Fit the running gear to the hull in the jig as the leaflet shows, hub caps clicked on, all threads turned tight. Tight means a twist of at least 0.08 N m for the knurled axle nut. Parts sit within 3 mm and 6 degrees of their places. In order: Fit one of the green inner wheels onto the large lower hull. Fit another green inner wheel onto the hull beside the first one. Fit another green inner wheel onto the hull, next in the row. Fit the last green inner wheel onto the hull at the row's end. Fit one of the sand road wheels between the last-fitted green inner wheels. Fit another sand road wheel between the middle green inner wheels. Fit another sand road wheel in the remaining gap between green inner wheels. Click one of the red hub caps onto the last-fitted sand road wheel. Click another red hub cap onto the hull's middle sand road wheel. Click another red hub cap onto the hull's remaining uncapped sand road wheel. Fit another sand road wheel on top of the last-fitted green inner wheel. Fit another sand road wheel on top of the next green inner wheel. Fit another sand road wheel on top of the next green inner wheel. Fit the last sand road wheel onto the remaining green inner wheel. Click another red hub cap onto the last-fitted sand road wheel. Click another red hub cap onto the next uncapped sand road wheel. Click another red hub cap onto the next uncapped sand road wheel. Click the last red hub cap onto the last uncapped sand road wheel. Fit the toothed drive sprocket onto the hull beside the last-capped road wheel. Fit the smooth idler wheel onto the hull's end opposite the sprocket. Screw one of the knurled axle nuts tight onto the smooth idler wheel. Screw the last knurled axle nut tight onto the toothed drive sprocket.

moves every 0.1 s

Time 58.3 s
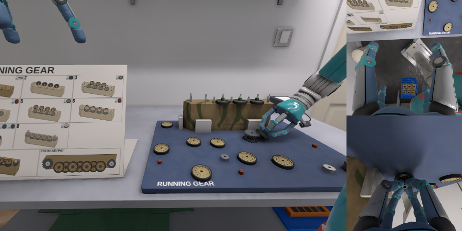C521 R579559361432573494452451427006t500491623i511500623m500510623r491500623e613461321 L451494297500600500573500568126t500573623i573500623m500427623r427500623e415450236 E457521

hold
hold
hold
hold
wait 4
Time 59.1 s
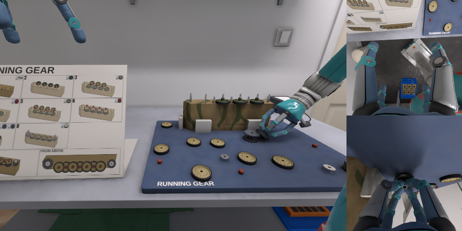C521 R579559361432573494452451427006t500491623i511500623m500510623r491500623e613461321 L451494298500600500573500568126t500573623i573500623m500427623r427500623e415450236 E457521

R500494500501500499500
R500488500501501498500
R498478501500501494500
R494469501500500491500
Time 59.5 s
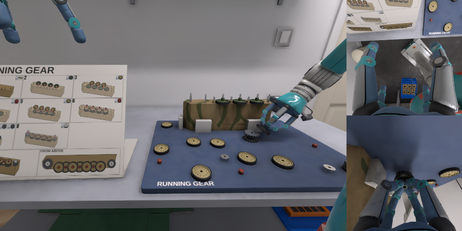C521 R579553361437578495449454427006t500491623i511500623m500510623r491500623e613456318 L451494298500600500573500568126t500573623i573500623m500427623r427500623e415450236 E457521

R491462502500500489500
R488459504500501489500
R485459505500501489500
R481462506500500489500
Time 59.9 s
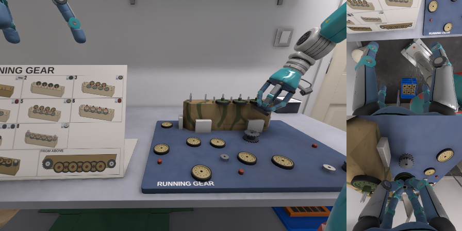C521 R574538363450587496442463427006t500491623i511500623m500510623r491500623e613445311 L451494298500600500573500568126t500573623i573500623m500427623r427500623e415450236 E457521

R474469509500500489500
R467477511500500489500
R463482512500501490500
R461484513500501490500
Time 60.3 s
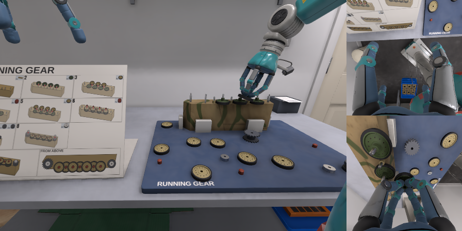C521 R559527368468595496436475427006t500491623i511500623m500510623r491500623e611443313 L451494298500600500573500568126t500573623i573500623m500427623r427500623e415450236 E457521

R461484513500501489500
R462485513500501489500
R462488514501501489500e486550535
R461492514501501488500e474550538
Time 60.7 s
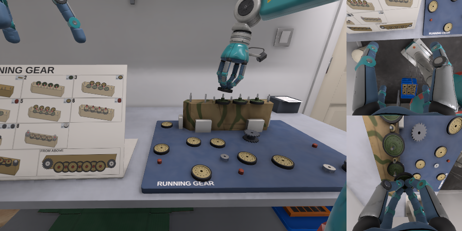C521 R543521374484599498432488428006t500491623i511500623m500510623r491500623e607460326 L451494298500600500573500568126t500573623i573500623m500427623r427500623e414450236 E457521

R463497512501500488500
R468501510501500489500
R477502507501500492500
R485501504501501495500
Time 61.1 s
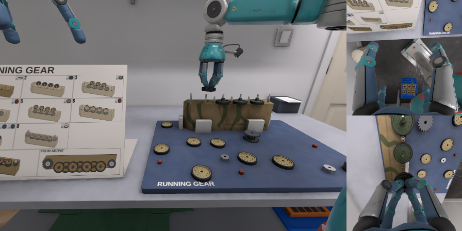C520 R533520380498600499430498429006t500491623i511500623m500510623r491500623e594473339 L451492300500600500574500567126t500573623i573500623m500427623r427500623e414448239 E457521

R494502501
R499503500
R501503499
R501502499
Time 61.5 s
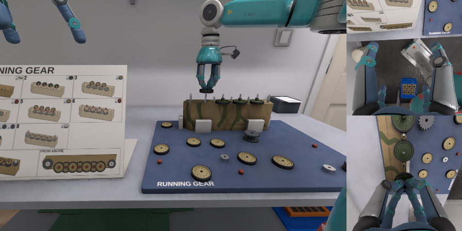C521 R530524379500600499430499429006t500491623i511500623m500510623r491500623e590476339 L451494298500600500573500568126t500573623i573500623m500427623r427500623e415450236 E457521

hold
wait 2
R500500500
R500501500
R500502500
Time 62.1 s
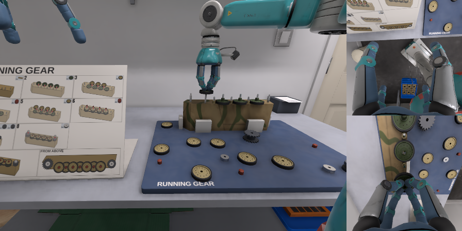C521 R530524379500600499430499428006t500491623i511500623m500510623r491500623e590476339 L451494298500600500573500568126t500573623i573500623m500427623r427500623e415450236 E457521

R500503499
R500504499
R500504499
R501504499
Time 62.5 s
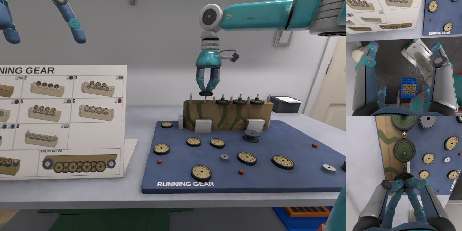C521 R529526379500600499430499428006t500491623i511500623m500510623r491500623e590477339 L451494298500600500573500568126t500573623i573500623m500427623r427500623e415450236 E457521

R501504499
R500504499
R500503499
R500503499
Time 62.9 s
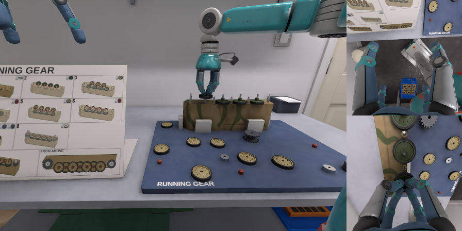C520 R531527381500600499429499430006t500491623i511500623m500510623r491500623e591476340 L451492300500600500574500567126t500573623i573500623m500427623r427500623e414448239 E457521

R500504499
R500504499
R500503499
R501503499
